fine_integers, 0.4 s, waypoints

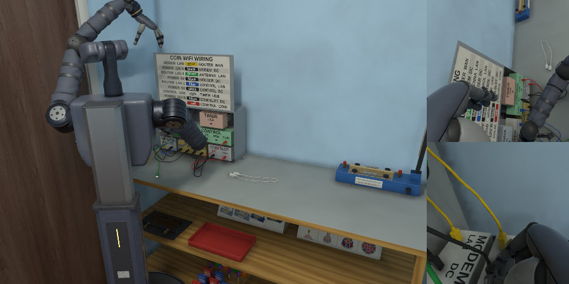R 730 -120 899, 61 -35 -71, 50 87 1, 0, tips 18 38 124, 17 58 125, 6 45 63, -10 44 56, -22 42 51. L 420 -91 1452, 16 16 -97, -13 98 14, 96, tips 15 12 123, 21 -106 124, 4 -106 125, -13 -107 122, -28 -104 102. Base. Camera -1350 -373 1599, 94 -1 -35, -2 -100 -3
72990,-11983,89876,6174,22967,-2429,0,1793,3815,12392,1657,5818,12508,640,4491,6270,-1001,4352,5566,-2184,4209,5080,41964,-9092,145158,-1721,29607,2303,9600,1506,1203,12307,2109,-10570,12422,400,-10624,12529,-1254,-10688,12155,-2815,-10439,10221,0,0,0

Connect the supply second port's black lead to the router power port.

73571,-12994,89676,6356,22854,-2569,63,1942,7121,10691,2255,2610,10730,637,4497,6269,-1011,4364,5545,-2213,4203,5129,42314,-9352,145030,-1659,29671,2322,9600,1502,1197,12309,2111,-10564,12424,400,-10618,12530,-1256,-10692,12154,-2816,-10436,10223,-1,0,6
